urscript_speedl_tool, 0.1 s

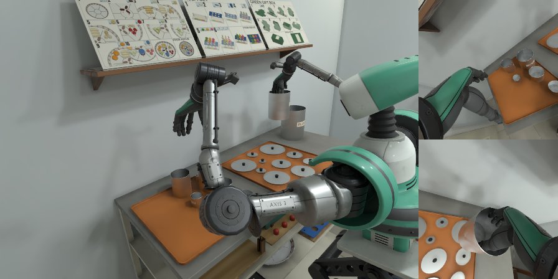R 366 308 1336, 1 100 -8, -28 8 96, 70, tips 17 14 128, 21 103 125, 2 95 130, -11 87 119, -18 34 62. L -59 270 715, 0 100 0, 64 0 -77, 96, tips 15 12 123, 21 -106 124, 4 -106 125, -13 -107 122, -28 -104 102. Base. Camera 664, -3 37 93, 100 7 0

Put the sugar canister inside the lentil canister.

speedl(in_tool([0.000, 0.000, 0.000, 0.00, 0.00, 0.00]), a=5) # right
rq_move(0) # right
set_thumb([0.000, 0.000, 0.000]) # right
set_index([0.000, 0.000, 0.000]) # right
set_middle([0.000, 0.000, 0.000]) # right
set_ring([0.000, 0.000, 0.000]) # right
set_little([0.000, 0.000, 0.000]) # right
speedl(in_tool([0.000, 0.000, 0.000, 0.00, 0.00, 0.00]), a=5) # left
rq_move(0) # left
set_thumb([0.000, 0.000, 0.000]) # left
set_index([0.000, 0.000, 0.000]) # left
set_middle([0.000, 0.000, 0.000]) # left
set_ring([0.000, 0.000, 0.000]) # left
set_little([0.000, 0.000, 0.000]) # left
set_base([0.083, -0.258, 0.00])
